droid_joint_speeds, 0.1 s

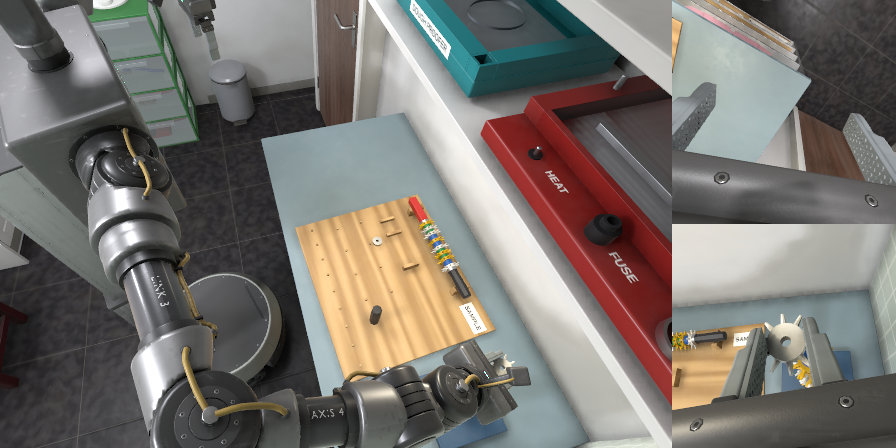R joints 55 99 -78 84 -14 8 -87, 478 -768 336, 80 -11 -59, -14 -99 0, 31. L joints 150 28 -119 137 -53 37 -162, 349 190 493, 0 0 -100, 0 100 0, 110. Torso joints 928. Base. Camera 144 -731 1017, 30 46 -83, 84 -54 1

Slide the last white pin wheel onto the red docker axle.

[-0.01, -0.02, 0.01, -0.08, 0.01, 0.06, -0.02, 1.00, 0.01, 0.02, 0.00, 0.02, 0.00, 0.00, 0.00, 0.00, 0.000, 0.000, 0.000, 0.00]
